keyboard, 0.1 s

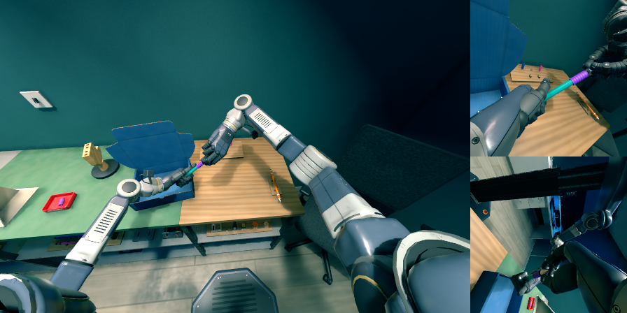R -107 438 379, -74 67 -8, -1 -13 -99, 5, tips 15 35 124, 24 58 126, 6 52 124, -10 43 56, -22 42 51. L -158 563 353, 87 48 -11, -9 -7 -99, 0, tips 54 -100 78, 23 -46 57, 6 -43 52, -12 -41 48, -28 -39 50. Base. Head -5 48. Camera 1482, 0 74 67, 100 0 0

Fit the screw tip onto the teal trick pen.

R> i3 q3 x5 thumb 0 -1 0 L> little 0 0 1
